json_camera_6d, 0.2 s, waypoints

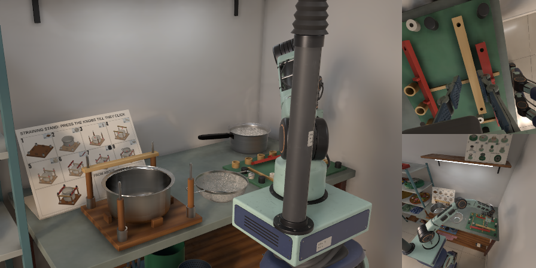R 422 72 1740, 0 95 32, 57 26 -78, 38. Base. Camera 1551, 1 -95 -32
{"arm": {"position": [0.422, 0.072, 1.740], "rotation": [0.819, -0.180, 0.544, 0.573, 0.264, -0.776], "gripper": 0.038}, "base": [0.000, 0.000, 0.000]}

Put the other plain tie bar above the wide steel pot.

{"arm": {"position": [0.422, 0.072, 1.740], "rotation": [0.820, -0.178, 0.545, 0.573, 0.264, -0.776], "gripper": 0.038}, "base": [0.000, 0.000, 0.000]}
